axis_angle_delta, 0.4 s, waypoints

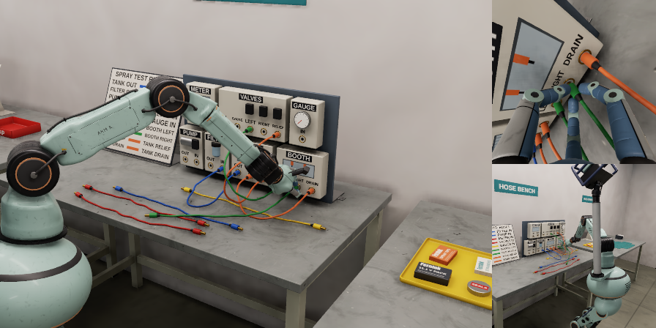R 676 -359 63, 82 -1 -57, -57 2 -82, 17, tips 0 -15 146, 15 9 147, -16 8 148. Base. Camera -787 -1092 748, 79 50 -35, 53 -85 1

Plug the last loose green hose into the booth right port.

position: -0.6 -0.1 -0.1; rotation: 0.43 0.90 0.01 0.1; gripper: 1.7; thumb: 0.0 0.0 0.0; index: -0.1 0.0 0.0; middle: 0.1 0.0 -0.1
base: 0.0 0.0 0.0
